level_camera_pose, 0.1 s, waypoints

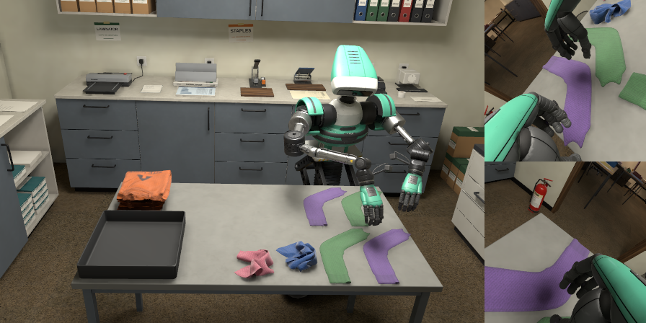R 553 907 1379, 10 99 4, 14 2 -99, 37, tips 14 21 124, 21 73 125, 4 73 125, -13 74 122, -28 75 109. L 705 905 1485, -3 100 3, 43 -1 90, 38, tips 15 -20 124, 21 -73 125, 4 -73 125, -13 -74 121, -28 -75 109. Base. Camera 1012, 1 44 90, 100 -3 0
R638727595510599504514502401037t500500500i500500500m500500500r500500500l500500500 L676726621497600503543499590038t500500500i500500500m500500500r500500500l500500500 B500500500

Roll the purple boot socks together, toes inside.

R639733581511599501507500400037i500499500 L672732610498600500555501584038
